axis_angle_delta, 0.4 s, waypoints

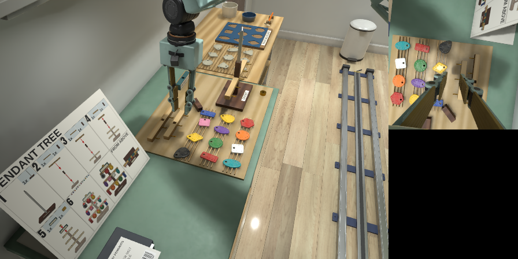R 981 -39 988, -4 11 -99, 98 19 -1, 37. Base. Camera 479 644 1656, 40 -61 -68, -84 -55 0

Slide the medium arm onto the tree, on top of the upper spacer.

position: 9.5 0.2 -5.1; rotation: -0.92 -0.33 0.20 6.9
base: 0.0 0.0 0.0
